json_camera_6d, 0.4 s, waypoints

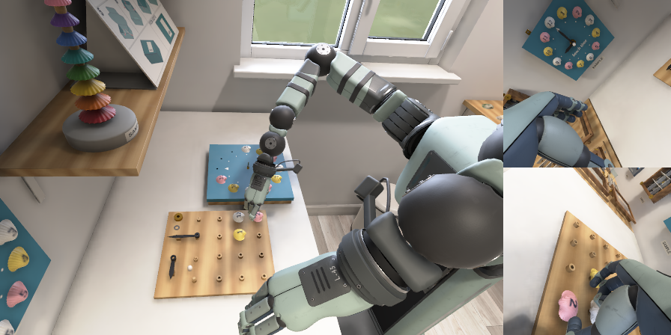R 16 127 795, -7 74 67, -41 60 -69, 29, tips 13 10 91, 13 68 91, 5 36 62, -8 34 55. L 43 169 321, -6 74 67, 98 -8 18, 81, tips 13 10 103, 18 -89 104, 3 -89 105, -11 -90 102. Base. Camera 672, 7 -74 -67
{"right": {"position": [0.016, 0.127, 0.795], "rotation": [0.911, 0.321, -0.257, -0.406, 0.596, -0.693], "gripper": 0.029, "thumb": [0.013, 0.010, 0.091], "index": [0.013, 0.068, 0.091], "middle": [0.005, 0.036, 0.062], "ring": [-0.008, 0.034, 0.055]}, "left": {"position": [0.043, 0.169, 0.321], "rotation": [-0.191, -0.669, 0.719, 0.979, -0.082, 0.184], "gripper": 0.081, "thumb": [0.013, 0.010, 0.103], "index": [0.018, -0.089, 0.104], "middle": [0.003, -0.089, 0.105], "ring": [-0.011, -0.090, 0.102]}, "base": [0.000, 0.000, 0.000]}

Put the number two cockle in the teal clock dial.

{"right": {"position": [0.014, 0.149, 0.815], "rotation": [0.915, 0.314, -0.253, -0.397, 0.593, -0.700], "gripper": 0.029, "thumb": [0.013, 0.010, 0.091], "index": [0.013, 0.069, 0.091], "middle": [0.005, 0.036, 0.062], "ring": [-0.008, 0.034, 0.055]}, "left": {"position": [0.043, 0.169, 0.322], "rotation": [-0.191, -0.669, 0.718, 0.980, -0.082, 0.184], "gripper": 0.081, "thumb": [0.013, 0.010, 0.103], "index": [0.018, -0.089, 0.104], "middle": [0.003, -0.089, 0.105], "ring": [-0.011, -0.090, 0.102]}, "base": [0.000, 0.000, 0.000]}
